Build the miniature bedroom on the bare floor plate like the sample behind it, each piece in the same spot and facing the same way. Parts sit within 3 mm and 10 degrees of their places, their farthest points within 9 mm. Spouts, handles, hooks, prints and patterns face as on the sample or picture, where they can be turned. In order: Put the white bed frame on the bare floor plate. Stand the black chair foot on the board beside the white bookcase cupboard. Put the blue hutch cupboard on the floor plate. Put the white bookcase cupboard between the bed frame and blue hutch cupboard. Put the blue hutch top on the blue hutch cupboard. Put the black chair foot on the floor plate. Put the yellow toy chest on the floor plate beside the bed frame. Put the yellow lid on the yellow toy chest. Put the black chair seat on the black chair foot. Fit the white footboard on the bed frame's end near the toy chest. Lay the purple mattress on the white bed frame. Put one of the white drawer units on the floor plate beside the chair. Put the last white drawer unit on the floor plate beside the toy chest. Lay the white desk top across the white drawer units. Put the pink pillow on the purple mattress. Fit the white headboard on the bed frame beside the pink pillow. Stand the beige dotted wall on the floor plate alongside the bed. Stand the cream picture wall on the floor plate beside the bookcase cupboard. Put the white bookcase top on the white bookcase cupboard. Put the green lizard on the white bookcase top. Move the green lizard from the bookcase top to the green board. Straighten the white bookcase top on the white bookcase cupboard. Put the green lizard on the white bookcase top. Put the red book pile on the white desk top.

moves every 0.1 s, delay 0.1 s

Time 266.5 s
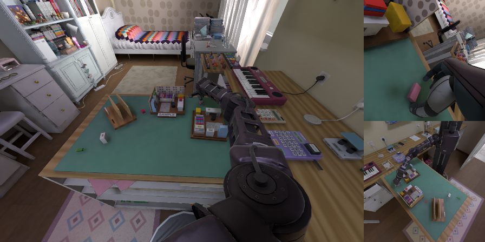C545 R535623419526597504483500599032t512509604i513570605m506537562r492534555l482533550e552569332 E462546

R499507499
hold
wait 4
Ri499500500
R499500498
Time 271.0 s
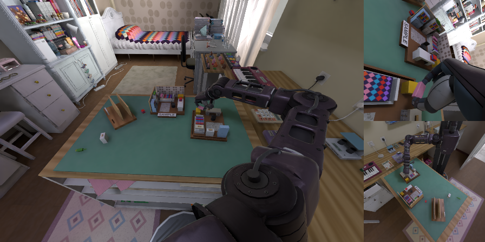C545 R529606380515596522417500556018t513519604i513560606m506537553r492536547l481535543e588551311 E462546

R495499468499481500500
R495499469499481500500
R494500469499482501500
R494503470499483501500
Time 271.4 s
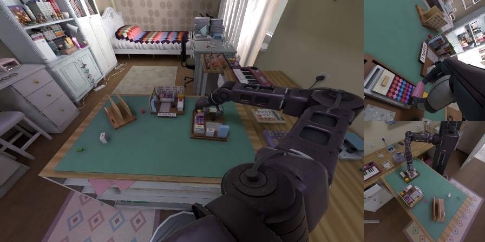C545 R528605369509596525406500535018t513519604i513560606m506537553r492536547l481535543e591547307 E462546

R495506472499484500500e508498490
R496511478500487500500t501509498i501491498e504501494
R497518487500491500500t500506499i500494499m500500501
R498518494t500505499i500495499m500500502r500499501l501500501
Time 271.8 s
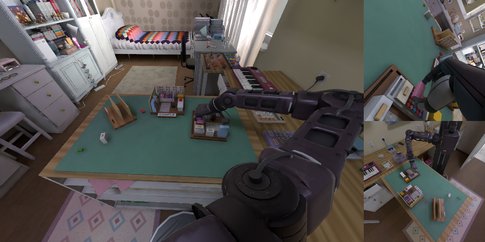C545 R526610358503596527401499513018t513518604i512560606m506537553r492536547l481535543e594546303 E462546

R498509499r500499502l501499502
Rm500500502r500499503
Rm500500502
hold
hold
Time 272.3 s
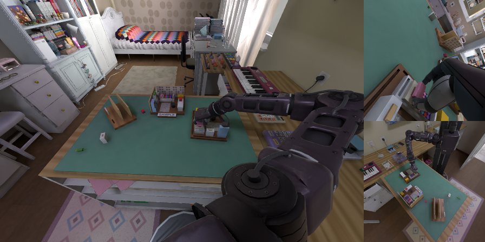C545 R526612357503596526401499512018t513518604i512560606m506537556r492535550l482534545e594546304 E462546

hold
R497501501
hold
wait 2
R499501499501497500500
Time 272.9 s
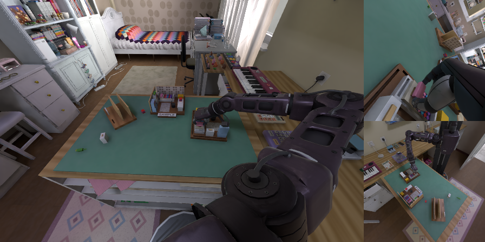C545 R526612358503596526401499512018t513518604i512560606m506537556r492535550l482534545e594546304 E462546

R499503499501496500500
R499503499501497500500
R499503499
R498503499
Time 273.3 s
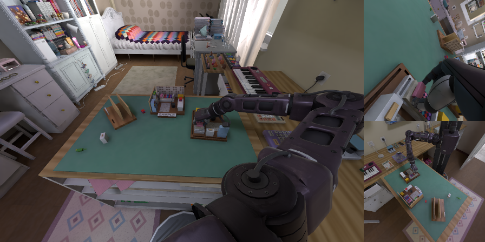C545 R526613357502596528400499508018t513518604i512560606m506537556r492535550l482534545e594547304 E462546

R498503500
R498503500
hold
R498502500
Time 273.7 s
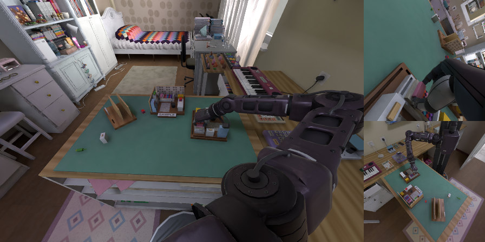C545 R526614357502596528400499508018t513518604i512560606m506537556r492535550l482534545e593547304 E462546

hold
hold
hold
Rt500510498i502490498m500499501l500500501
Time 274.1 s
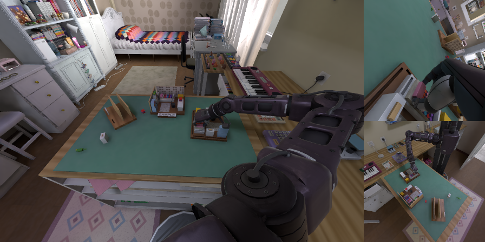C545 R526615357502596528400499508018t513518604i512560606m506537556r492535550l482534545e593547305 E462546

Rt500516497i503483496m500499500
Rt501520495i503480494m500500498r500500498l500501499
R499502499
R499504499500501500500m500500498
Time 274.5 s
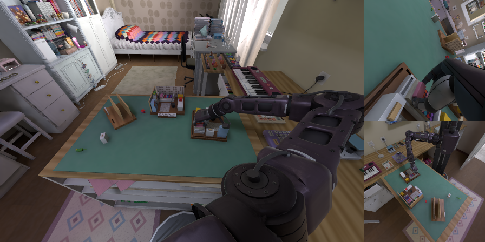C545 R526615357501596528400499508017t512519604i513559605m506537556r492535549l482534545e593547304 E462546

R498506499501501500500t502522493i503479493m500501498r499501498l500501498
R498507499t503526491i504475491
R499508499500500500500t504530489i505472489
Rt505533487i506468486m500500499
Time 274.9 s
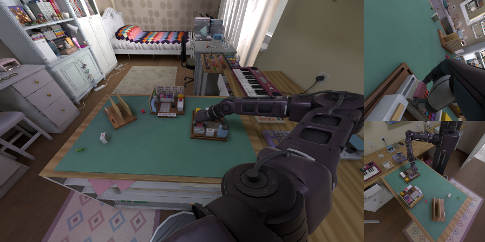C545 R526616357501596529400499509017t511519604i512559605m506538554r491536547l482535543e593547305 E462546

Rt506536484i507465483
Rt507539481i508462480
hold
Rt505531488i506470487
R498504500t502510498i502488498
R498502500t500498500i500501500
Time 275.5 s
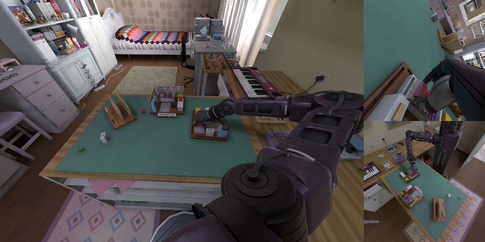C545 R526616358500596529400498509016t511520604i512560605m506538553r491536547l482535543e593547305 E462546

R498501500t500496500i500503500
R499500500t500495500i500505500
R499499500t501492500i500508500m500499504r500498502l501498502
R498497500t502494500i501507500m500500505r501497503l500499502
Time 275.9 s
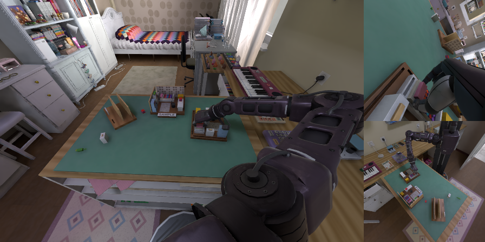C545 R526616357501596529400498509023t511515604i512563605m506538553r491536547l482535543e594547304 E462546

R498493500t502498500i501502500m500500506r500500504l500498505
R498490499m499500505r500500503l500499503
R498489499i500498500m499499504r500500502
R498490500m500499503r500500502l501499502
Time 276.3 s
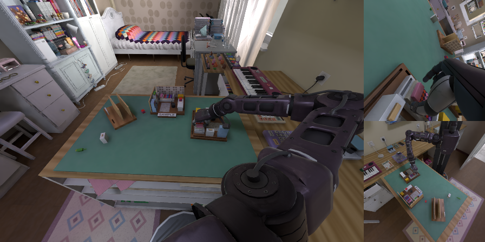C545 R526612357501596529400499509028t513512604i513567605m505537560r492534551l482533547e594546303 E462546

R499494500r500500502
Rm500500501
R498500500r500500502l500500501
hold
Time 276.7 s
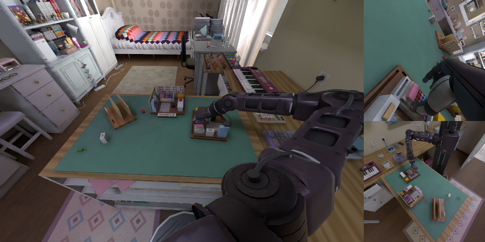C545 R526610357501596529400499509027t513512604i512567605m505536562r492534554l482532549e594545303 E462546

R498499500
R498491500r500500501l500501501
R498483500
R498487499
R499495500
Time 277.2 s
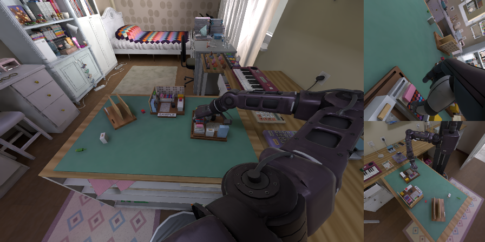C545 R526607357501596529400498509027t513512604i512567605m505536562r492534555l482533550e595545302 E462546

hold
hold
hold
B502503500
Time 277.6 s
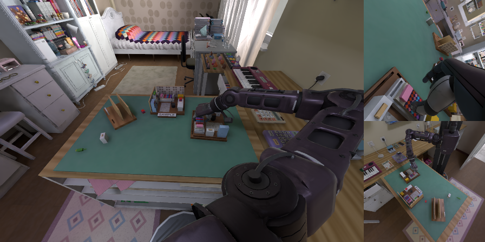C545 R526605357501596529400499509027t513512604i512567605m505536562r492534555l482533550e595544302 E462546

B506510500
B510517500
B514524500
B518530500
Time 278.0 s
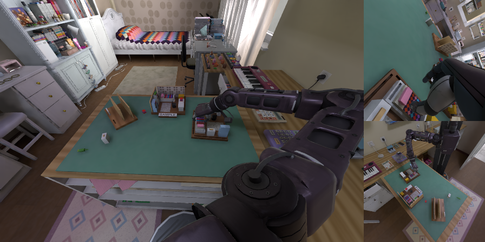C545 R524605357501596529400498509027t513512604i512567605m505536562r492534555l482533550e591545302 E462546

B521536500
B524541500
R496501499 B526545499
B529550499
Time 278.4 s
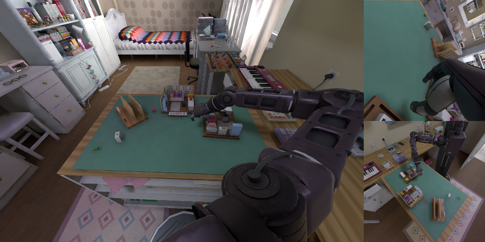C545 R523605357501596529400498509027t513512604i512567605m505536562r492534555l482533550e591546304 E462546

B531553500
B533557500
B534559500
R497501496 B536560498
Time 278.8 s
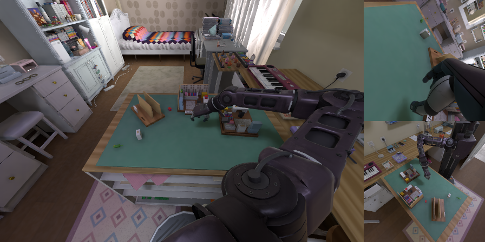C546 R523606356501596528400498509027t513512604i512567605m505536562r492534555l482533550e587545299 E462546

B537563500
B535566504
R492508508 B534563503
B535559499
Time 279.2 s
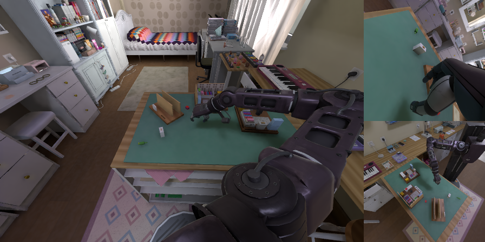C545 R522605357501596529400499509027t513512604i512567605m505536562r492534555l482533550e591546305 E462546

B534556498
B532553498
R499502499 B531551499
R506502500 B528546500
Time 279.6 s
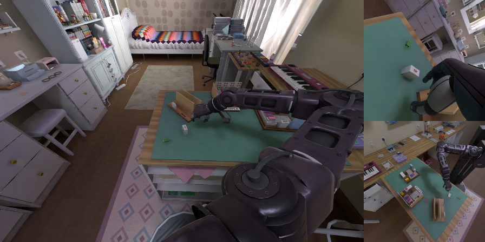C545 R525606357502596529400499509027t513512604i512567605m505536562r492534555l482533550e595546303 E462546

B524540499
B520534499
R499501499 B517528500
B513523500
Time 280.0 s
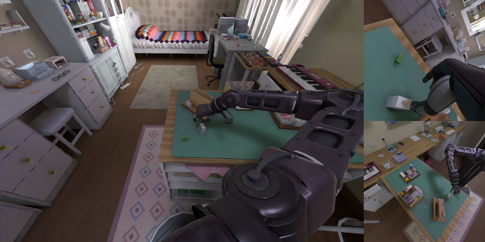C545 R527606357501596529400499509027t513512604i512567605m505536562r492534555l482533550e596546302 E462546

B509517500
B505510500
hold
hold
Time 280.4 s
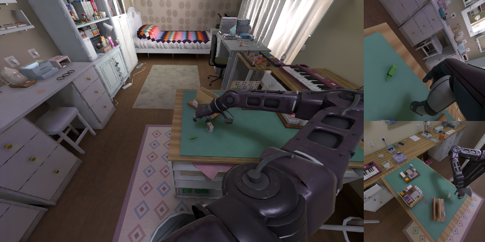C545 R527606357501596529400499509027t513512604i512567605m505536562r492534555l482533550e596545302 E462546

hold
Rt500499501i500502501m500500502
Rt500493501i502508501m500502513
Rt500486501i504515501m499514531
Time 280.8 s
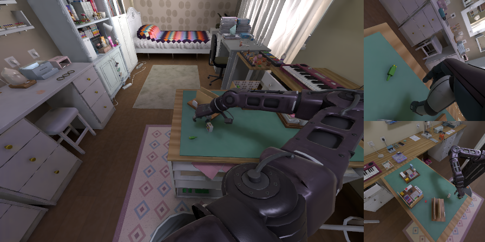C545 R526606357501596529400498509028t513512604i512567606m505536562r492534555l482533550e595545302 E462546

Rt500481499i506518498m499540539
Rt500484498i505514498m500549529
Ri504507498m501537512
Rm501520501
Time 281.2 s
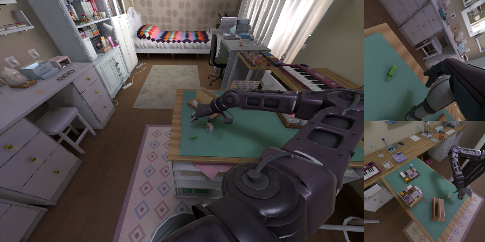C545 R526606357501596529400499509071t513493604i518585606m504569604r492534555l482533550e595545302 E462546

hold
Rt500502501i500498501m501498500
R499501502500503500500t500511501i500489501m501488500
R499500506499508500500t500511501i500489501
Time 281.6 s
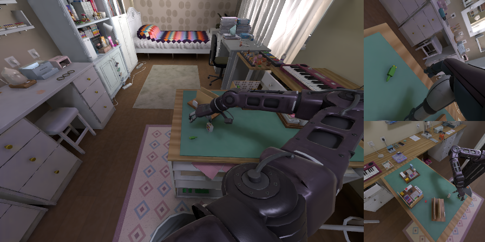C545 R526606357501596529400499510081t513491604i520588605m505586605r492534555l482533550e595546302 E462546

R498500510498513500500t500511501i500489500m500488500
R498500512498516500500i500490500m500488500
R498500514498518500500t500505499i500489500m500488500
R498499515498519500500t500508499i500489500m500488500
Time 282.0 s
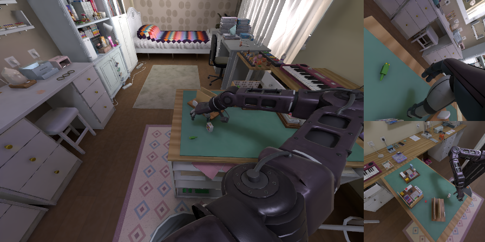C545 R526606361506597525404499529055t513503605i520572606m506570605r492534555l482533550e594547304 E462546

R498499515498519501500t500509500i500489500m500489500
R498499515499519501500t500510500i500489500m500495500
R498499515499519501500t500511500i500494500m500495500
R498500515498519501500t500510500i500496500m500498500
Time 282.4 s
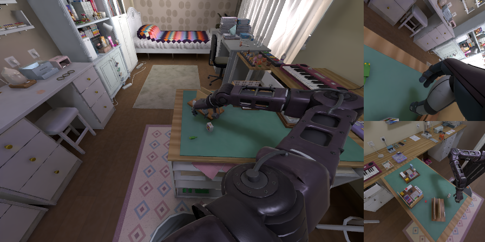C545 R526605368511597520416499554033t513513605i520559606m506559606r492534555l482533550e591549308 E462546

R498500514498519501500t500505499i500495499m500495499
R499499514499519501500t500500499i500499500m500499500
R499499515499519501500t500502500
R499500515499519502500i500502500
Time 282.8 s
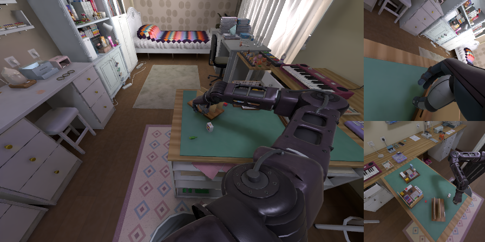C545 R526605374514598514432499573022t513520604i520555605m506555605r492534555l482533550e589552311 E462546

R498500515499519502500
R498499515499519501500
R499499514499518501500
R499499514499519502500
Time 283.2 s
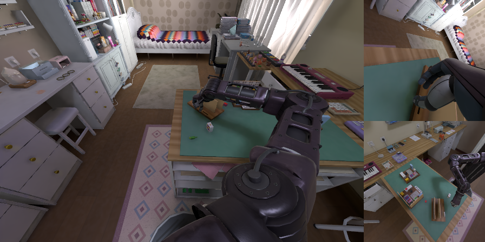C545 R526604380514599508455499589021t513522605i520556605m506556605r492534555l482533550e584556316 E462546

R499499514500519502500
R499499515500519502500
R499499515500519502500
R499499514500518502500
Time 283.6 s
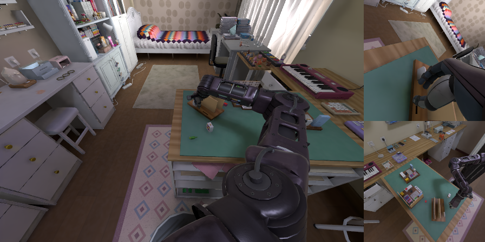C545 R526604387512599503482500598021t513522605i520556605m506556605r492534555l482533550e578560320 E462546

R499500514500518502500
R499500514500519502500e483500511
R499499514501519501500e482497511
R499499514501519501500e482490511
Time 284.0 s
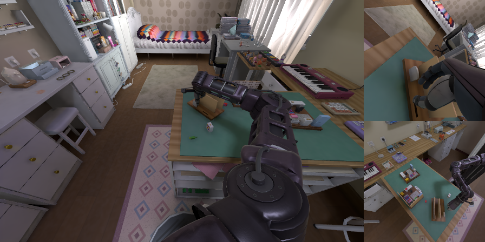C545 R526603393509600499510500599021t513522605i520556605m506556605r492534555l482533550e571562325 E462546

R499500514501519502500e482484511
R500499514501518502500e480482512
R500500514501518502500e480484510
R500500514501519502500e477487510
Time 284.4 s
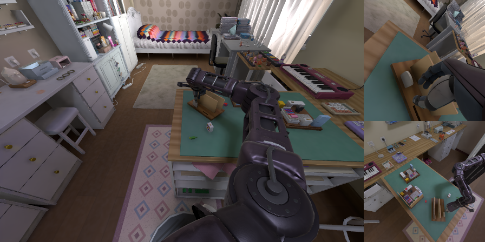C545 R526603399506600497537500593021t513522605i520556605m506556605r492534555l482533550e563557330 E462546

R500501514502519502500e476489510
R500502514502519501500e474491509
R500504513502518501500
R499507511502516501500
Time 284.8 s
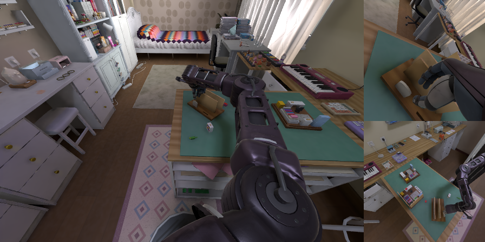C545 R526604406502600498562500579021t513522605i520556605m506556605r492534555l482533550e552553334 E462546

R499511507501513501500e477499505
R500515503501509501500e483498504
R500511501e491499502
R500505500501501500500
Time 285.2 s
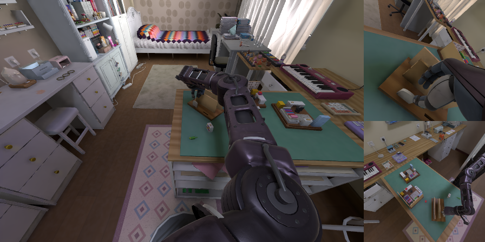C545 R526608410500600499576501565021t513522605i520556605m506556605r492534555l482533550e542553336 E462546

R500501499
hold
hold
hold
R500500498
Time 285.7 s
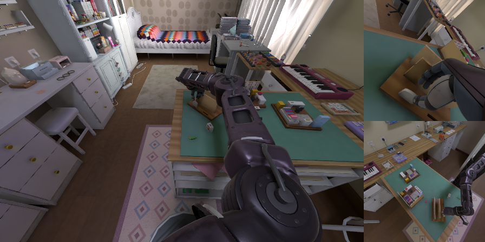C545 R525610410500600500577500564021t513522605i520556605m506556605r492534555l482533550e542554336 E462546

R501500497
hold
hold
hold
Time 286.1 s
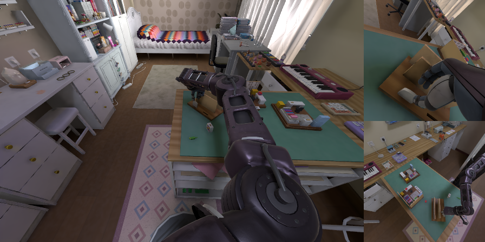C545 R526610410500600500577500564021t513522605i520556605m506556605r492534555l482533550e542553336 E462546

R498509499500501499500
R497517499501501498500e491503501
R498519499e492502501
R499515499
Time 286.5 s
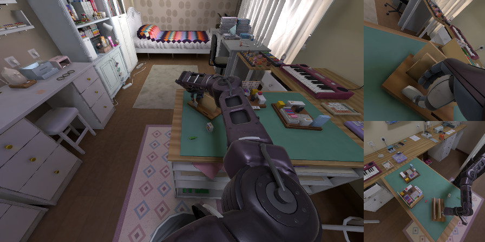C545 R525614410502600501577498564021t513522605i520556605m506556605r492534555l482533550e540554336 E462546

R500509499
hold
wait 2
Rt500506500i500495500m500494500
hold
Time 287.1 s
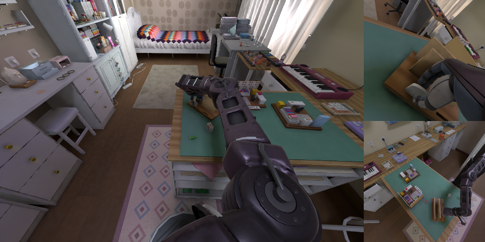C545 R525618410502600501577498564021t513522605i520556605m506556605r492534555l482533550e538556337 E462546

Rt500506500i500495500m500494500
Rt500505500i500495500m500494500
Rt500505500i500495500m500494500
Rt500505500i500495500m500494500
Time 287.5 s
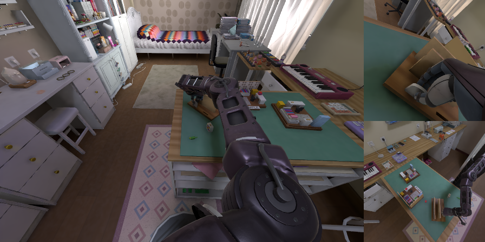C545 R525618410502600501577498564007t513529605i520550605m506548606r492534555l482533550e539556337 E462546

Ri500494500
Rt500500499i500494500m500499499
Rt500506498i499498499m499496498
Rt501512496i499498498m499494497r500500499l501500498
